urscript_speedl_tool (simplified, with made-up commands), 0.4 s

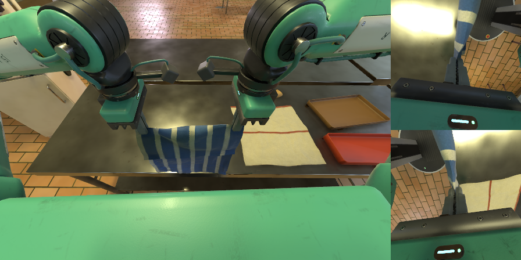R 107 279 208, -1 100 0, -3 0 100, 3. L -134 281 200, 0 100 0, 3 0 -100, 2. Base. Camera 586, 0 82 57, 100 0 0

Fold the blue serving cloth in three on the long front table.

right: speedl(in_tool([0.001, 0.183, 0.140, 0.08, 0.00, 0.00]), a=5)
right: rq_move(243)
left: speedl(in_tool([-0.001, -0.184, 0.141, -0.09, -0.01, 0.00]), a=5)
left: rq_move(246)
set_base([0.000, 0.000, 0.000])
